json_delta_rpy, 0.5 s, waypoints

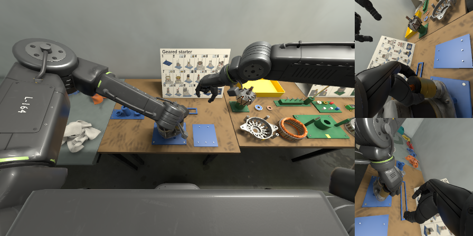R 451 -107 277, 0 1 -100, 58 82 0, 22, tips 13 15 104, 13 63 105, 6 36 62, -8 33 55, -18 32 50. L 429 -10 152, 17 21 -96, -76 65 0, 39, tips 13 -14 104, 20 -65 105, 6 -66 105, -8 -36 47, -18 -35 43. Base. Head 0 56. Camera 126 -1 620, 56 0 -83, 0 -100 0

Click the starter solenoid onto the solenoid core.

{"right": {"position": {"x": -0.2, "y": 0.2, "z": 0.1}, "thumb": {"thumb_x": 0.1, "thumb_y": 0.3, "thumb_z": -0.1}, "middle": {"middle_x": 0.0, "middle_y": 0.0, "middle_z": -0.2}, "ring": {"ring_x": -0.1, "ring_y": 0.0, "ring_z": 0.0}, "little": {"little_x": 0.4, "little_y": 0.0, "little_z": -0.5}}, "left": {"position": {"x": -0.5, "y": -0.2, "z": -12.3}, "rotation": {"roll": 0.0, "pitch": -0.1, "yaw": 0.0}, "grip": 0.30, "thumb": {"thumb_x": 3.3, "thumb_y": -37.3, "thumb_z": -13.9}, "index": {"index_x": -2.1, "index_y": 18.9, "index_z": -4.9}, "middle": {"middle_x": -0.6, "middle_y": 19.3, "middle_z": -6.3}, "ring": {"ring_x": -0.2, "ring_y": 0.6, "ring_z": 0.5}, "little": {"little_x": 0.5, "little_y": 0.7, "little_z": 0.7}}, "base": {"forward": 0.1, "left": 0.1, "turn_left": 0.0}, "head": {"pan": 0.0, "tilt": -0.1}}
